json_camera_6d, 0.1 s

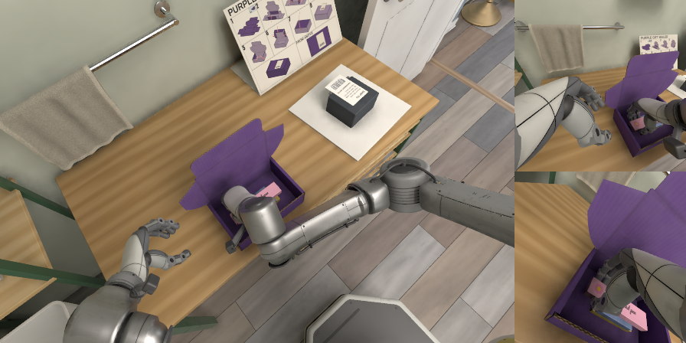R -51 119 810, 9 44 89, -61 -68 40, 31, tips 14 26 134, 25 73 135, 7 73 135, -11 73 131. L -174 153 640, 54 5 84, 57 72 -41, 49, tips 13 -18 134, 25 -83 135, 7 -84 135, -11 -85 132. Base. Camera 1627, -9 -44 -89
{"right": {"position": [-0.051, 0.119, 0.810], "rotation": [-0.785, 0.583, -0.207, -0.612, -0.684, 0.397], "gripper": 0.031, "thumb": [0.014, 0.026, 0.134], "index": [0.025, 0.073, 0.135], "middle": [0.007, 0.073, 0.135], "ring": [-0.011, 0.073, 0.131]}, "left": {"position": [-0.174, 0.153, 0.640], "rotation": [0.620, -0.697, -0.359, 0.565, 0.715, -0.411], "gripper": 0.049, "thumb": [0.013, -0.018, 0.134], "index": [0.025, -0.083, 0.135], "middle": [0.007, -0.084, 0.135], "ring": [-0.011, -0.085, 0.132]}, "base": [0.000, 0.000, 0.000]}

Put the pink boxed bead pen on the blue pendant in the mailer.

{"right": {"position": [-0.051, 0.119, 0.810], "rotation": [-0.785, 0.584, -0.206, -0.612, -0.684, 0.397], "gripper": 0.018, "thumb": [0.014, 0.027, 0.134], "index": [0.025, 0.073, 0.135], "middle": [0.007, 0.073, 0.135], "ring": [-0.012, 0.073, 0.131]}, "left": {"position": [-0.174, 0.153, 0.640], "rotation": [0.621, -0.697, -0.358, 0.566, 0.715, -0.410], "gripper": 0.049, "thumb": [0.013, -0.018, 0.134], "index": [0.025, -0.083, 0.136], "middle": [0.007, -0.084, 0.135], "ring": [-0.011, -0.085, 0.131]}, "base": [0.000, 0.000, 0.000]}
